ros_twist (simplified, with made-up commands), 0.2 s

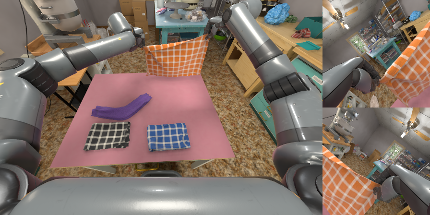R 823 -267 422, 31 13 -94, 90 29 34, 0, tips 16 47 120, 24 56 124, 6 56 124, -13 50 121. L 803 117 383, 32 -9 -94, -93 18 -33, 0, tips 17 -50 120, 24 -58 125, 6 -51 123, -13 -50 121. Base. Head 0 54. Camera 123 0 695, 58 0 -81, 0 -100 0

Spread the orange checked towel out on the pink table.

right_twist: {linear: {x: -0.006, y: -0.035, z: -0.011}, angular: {x: 0.04, y: -0.03, z: -0.08}}
right_gripper: {position: 0.000}
right_thumb: {thumb_x: 0.000, thumb_y: 0.000, thumb_z: 0.000}
right_index: {index_x: 0.000, index_y: 0.000, index_z: 0.000}
right_middle: {middle_x: 0.000, middle_y: 0.000, middle_z: 0.000}
right_ring: {ring_x: 0.000, ring_y: 0.000, ring_z: 0.000}
left_twist: {linear: {x: -0.020, y: -0.039, z: -0.069}, angular: {x: -0.01, y: -0.01, z: 0.26}}
left_gripper: {position: 0.000}
left_thumb: {thumb_x: 0.000, thumb_y: 0.000, thumb_z: 0.000}
left_index: {index_x: 0.000, index_y: 0.000, index_z: 0.000}
left_middle: {middle_x: 0.000, middle_y: 0.000, middle_z: 0.000}
left_ring: {ring_x: 0.000, ring_y: 0.000, ring_z: 0.000}
cmd_vel: {linear: {x: 0.000, y: 0.000}, angular: {z: 0.00}}
head: {pan: 0.00, tilt: 0.00}
